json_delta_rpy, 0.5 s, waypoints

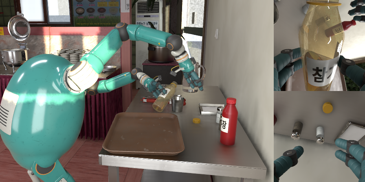R 477 -542 197, 42 -28 -86, 54 84 -2, 55, tips 0 -37 145, 12 35 147, -12 36 147. L 458 -363 115, -2 -93 -37, -51 -31 80, 52, tips 0 35 145, 12 -33 146, -12 -34 146. Camera -521 -1188 480, 66 70 -26, 73 -69 0

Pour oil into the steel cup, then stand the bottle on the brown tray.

{"right": {"position": {"x": -0.1, "y": 0.1, "z": 0.0}, "thumb": {"thumb_x": 0.0, "thumb_y": -0.3, "thumb_z": 0.0}, "index": {"index_x": 0.0, "index_y": 0.6, "index_z": 0.0}, "middle": {"middle_x": 0.0, "middle_y": 0.6, "middle_z": 0.0}}, "left": {"position": {"x": -37.3, "y": -0.7, "z": 1.0}, "rotation": {"roll": -0.8, "pitch": -19.4, "yaw": -5.7}, "grip": 0.29, "thumb": {"thumb_x": 0.0, "thumb_y": -27.0, "thumb_z": -8.0}, "index": {"index_x": 0.0, "index_y": 23.3, "index_z": -6.0}, "middle": {"middle_x": 0.0, "middle_y": 23.4, "middle_z": -6.0}}}
